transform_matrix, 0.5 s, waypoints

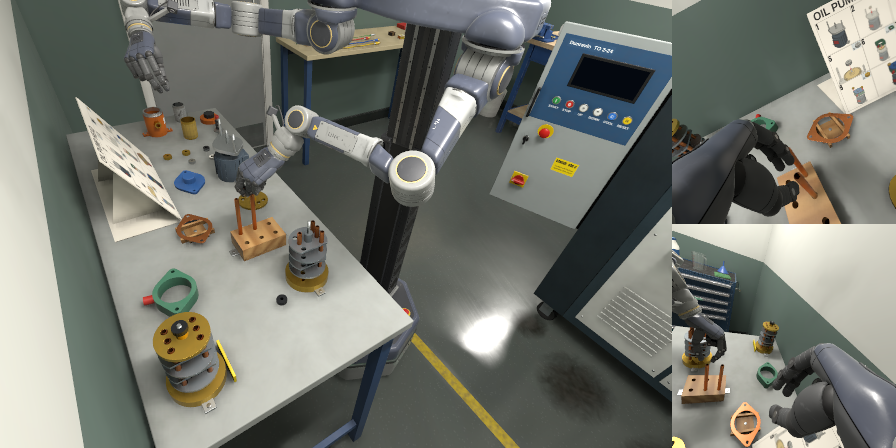R 423 -500 1211, -3 42 -91, 74 62 26, 16, tips 14 31 125, 24 62 126, 6 62 125, -10 40 66, -21 39 59. L 412 -201 1017, -9 -23 -97, -94 34 0, 19, tips 15 -30 124, 23 -63 125, 6 -64 125, -10 -40 66, -21 -39 60. Base. Camera 958 414 1613, -64 -40 -66, -59 81 8
right matrix: -0.669 0.742 -0.034 0.423 0.664 0.618 0.420 -0.500 0.333 0.258 -0.907 1.211; gripper: 0.016; thumb: 0.014 0.031 0.125; index: 0.024 0.062 0.126; middle: 0.006 0.062 0.125; ring: -0.010 0.040 0.066; little: -0.021 0.039 0.059
left matrix: -0.328 -0.940 -0.088 0.412 -0.911 0.340 -0.233 -0.201 0.249 0.004 -0.968 1.017; gripper: 0.019; thumb: 0.015 -0.030 0.124; index: 0.023 -0.063 0.125; middle: 0.006 -0.064 0.125; ring: -0.010 -0.040 0.066; little: -0.021 -0.039 0.060
base: 0.000 0.000 0.000

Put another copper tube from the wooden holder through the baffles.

right matrix: -0.669 0.742 -0.035 0.423 0.664 0.618 0.420 -0.500 0.333 0.258 -0.907 1.211; thumb: 0.015 0.031 0.125; index: 0.023 0.063 0.126; middle: 0.006 0.061 0.125
left matrix: -0.338 -0.937 -0.082 0.411 -0.907 0.348 -0.238 -0.209 0.252 -0.007 -0.968 0.989; thumb: 0.015 -0.031 0.124; index: 0.024 -0.063 0.125; ring: -0.010 -0.040 0.065; little: -0.022 -0.039 0.060
